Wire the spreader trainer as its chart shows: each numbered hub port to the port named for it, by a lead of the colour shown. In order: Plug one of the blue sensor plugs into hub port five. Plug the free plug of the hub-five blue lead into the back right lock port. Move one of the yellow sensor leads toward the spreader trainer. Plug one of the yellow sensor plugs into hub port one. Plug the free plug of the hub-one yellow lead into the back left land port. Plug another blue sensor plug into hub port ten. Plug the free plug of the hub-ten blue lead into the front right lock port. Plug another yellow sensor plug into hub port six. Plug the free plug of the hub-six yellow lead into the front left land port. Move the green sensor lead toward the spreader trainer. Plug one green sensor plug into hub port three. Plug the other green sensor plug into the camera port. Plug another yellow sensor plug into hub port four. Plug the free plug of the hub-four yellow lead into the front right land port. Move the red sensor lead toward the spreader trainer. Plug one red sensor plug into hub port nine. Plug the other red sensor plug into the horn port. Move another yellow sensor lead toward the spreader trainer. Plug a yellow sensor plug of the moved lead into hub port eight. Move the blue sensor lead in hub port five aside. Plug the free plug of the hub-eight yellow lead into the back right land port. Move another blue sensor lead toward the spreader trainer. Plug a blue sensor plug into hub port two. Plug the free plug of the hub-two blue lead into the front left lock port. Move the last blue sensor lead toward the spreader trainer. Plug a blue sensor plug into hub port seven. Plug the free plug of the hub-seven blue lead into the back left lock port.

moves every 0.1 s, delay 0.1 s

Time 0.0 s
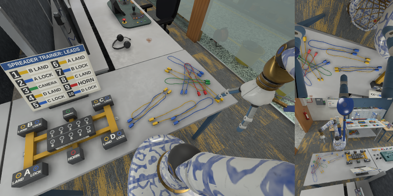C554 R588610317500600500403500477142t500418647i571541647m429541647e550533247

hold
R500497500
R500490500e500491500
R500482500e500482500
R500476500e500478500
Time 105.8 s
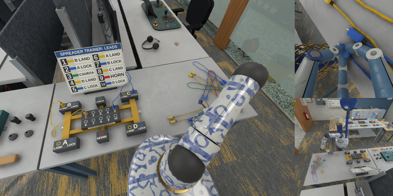C554 R574690339433571476567571523008t500490646i512504646m488504646e583577329

R500492500t500509495
R500485500i484494491
R500481499t500505498i483494491m517494491e498485492
R500479499
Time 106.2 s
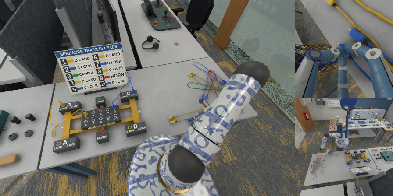C554 R574687339433571476567571523005t500493644i512504646m488504646e582574328

R500480500
R500483501
R500490500
Ri482495490m517495490
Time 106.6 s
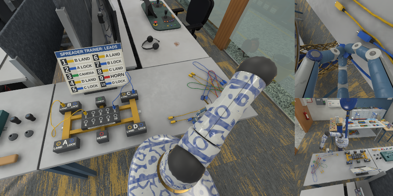C554 R574679339434571477567570523005t500493644i512504646m488504646e580568325

hold
hold
R499490503504498500500
R498479506508495500500
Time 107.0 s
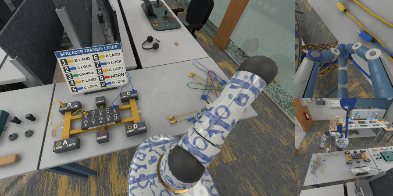C554 R574678339433571477567571523005t500493644i512504646m488504646e580567325

R497469507512493499500t500504498i482495491m518496491
R496462509515492498500
R496459510516492498500
R496458510516491498500i481495489
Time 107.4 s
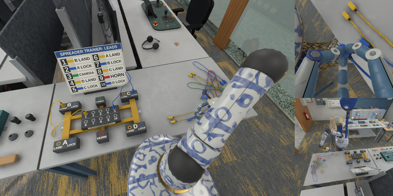C554 R573666342437576483565564541005t500493644i512504646m488504646e575556318

R496458511516490498500
R496459511516490498500t500503499i482496490
R496459510515490498500
R497459509515490497500m518496490
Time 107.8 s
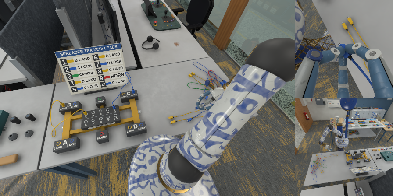C554 R571648347442581493560549564005t500493644i511504646m488505646e566544308

R496458508515490496500i482496490
R496458508515490496500m519496490
R497458508515490496500
R497458507515489495500t500502499i481496490
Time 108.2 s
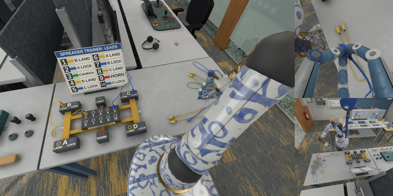C554 R570630351447585504551528581005t500494644i511505646m488505646e557535298

R498458506515489495500
R498458505514489495500
R498459505514490494500i481496489
R497458505514489494500
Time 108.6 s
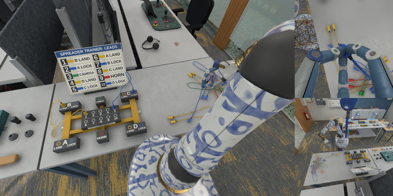C554 R569612354453587514538506592005t500493644i511505646m488505646e548531289

R497458504514489493500t500501499
R498458504513489493500
R499458503513489493500
R499458503513489492500t500501500m520497489
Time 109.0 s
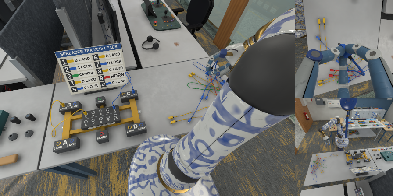C554 R569594357459588525522483596005t500493644i511505646m488505646e540528281

R498458503513489491500
R498458503513490491500
R499458503512490491500
R499458503512489491500i480496489
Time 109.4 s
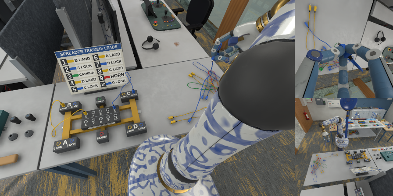C554 R568576358466587536503463593005t500493644i511505646m488505646e534527276

R498458503512489491500
R498459502512490490500
R499461502511491490500
R499465503510491491500
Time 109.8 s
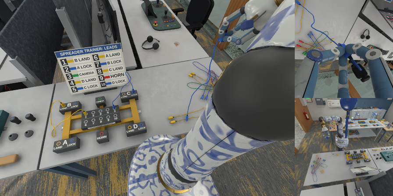C554 R568557359472584546482448584005t500493644i511505646m488505646e532527274

R499473503508493493500
R499482501505496495500
R500491500503498498500
hold
